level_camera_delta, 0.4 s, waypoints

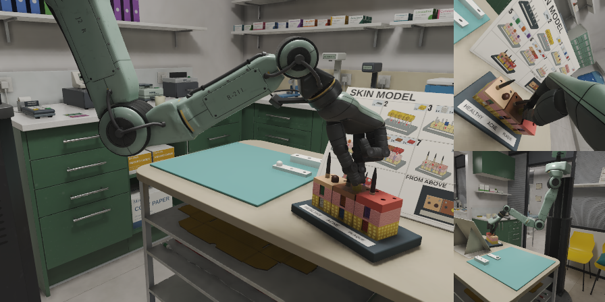R 259 225 634, 15 94 -31, 90 1 44, 0, tips 19 47 149, 22 62 150, 8 53 90, -13 48 80. Base. Camera 347, 0 27 96, 100 -1 0

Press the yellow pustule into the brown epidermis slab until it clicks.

R500520500501500500500t503524490i504475489m500499495r500501495 B500500500
